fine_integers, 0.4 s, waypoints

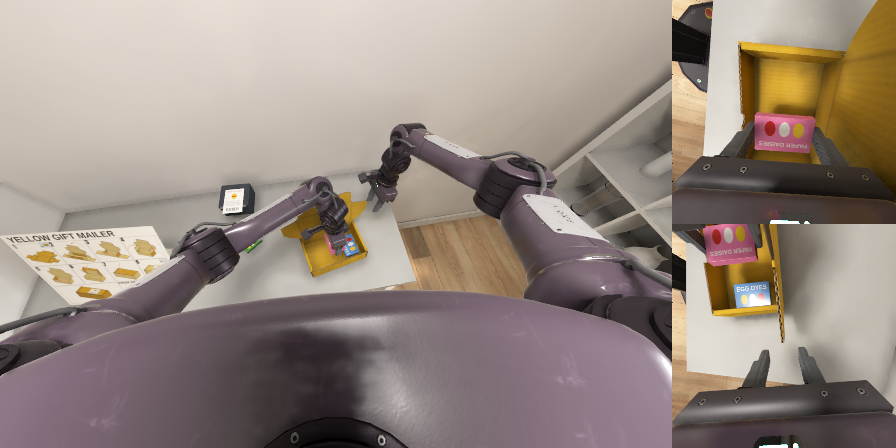R 556 -173 145, -8 19 -98, 96 29 -2, 40. L 434 -20 103, 0 0 -100, 96 29 0, 79. Base. Camera 121 -5 841, 46 -3 -89, -7 -100 0
55599,-17342,14502,-17597,-23742,-1557,4008,43365,-2009,10320,-18696,-25245,-18,7871,0,0,0

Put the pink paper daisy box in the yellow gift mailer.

55614,-17378,14485,-17598,-23740,-1549,4008,43292,-1744,6909,-18679,-25267,-19,7671,-14,3,-4
